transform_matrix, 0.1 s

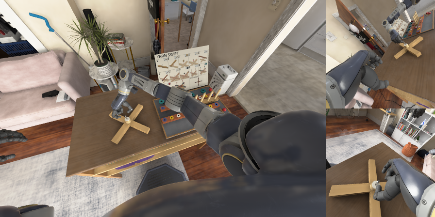R 487 90 106, -28 -7 -96, -33 94 3, 25, tips 16 19 106, 17 75 108, 6 44 74, -10 41 65, -21 39 59. L 382 472 244, 26 -31 -91, -58 70 -41, 56, tips 15 -11 125, 21 -82 126, 4 -82 125, -13 -83 122, -27 -84 109. Base. Head -19 56. Camera 101 -20 670, 53 -18 -83, -32 -95 0
right matrix: -0.900 -0.332 -0.283 0.487 -0.327 0.943 -0.066 0.090 0.289 0.033 -0.957 0.106; gripper: 0.025; thumb: 0.016 0.019 0.106; index: 0.017 0.075 0.108; middle: 0.006 0.044 0.074; ring: -0.010 0.041 0.065; little: -0.021 0.039 0.059
left matrix: -0.769 -0.582 0.264 0.382 -0.639 0.702 -0.315 0.472 -0.002 -0.411 -0.912 0.244; gripper: 0.056; thumb: 0.015 -0.011 0.125; index: 0.021 -0.082 0.126; middle: 0.004 -0.082 0.125; ring: -0.013 -0.083 0.122; little: -0.027 -0.084 0.109
base: 0.000 0.000 0.000
head: -0.329 0.976

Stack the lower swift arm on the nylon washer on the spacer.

right matrix: -0.898 -0.333 -0.287 0.486 -0.328 0.942 -0.066 0.090 0.293 0.035 -0.956 0.120; middle: 0.006 0.044 0.073; ring: -0.010 0.040 0.065
left matrix: -0.769 -0.582 0.264 0.382 -0.639 0.702 -0.314 0.473 -0.003 -0.410 -0.912 0.244; index: 0.021 -0.083 0.126
head: -0.327 0.975
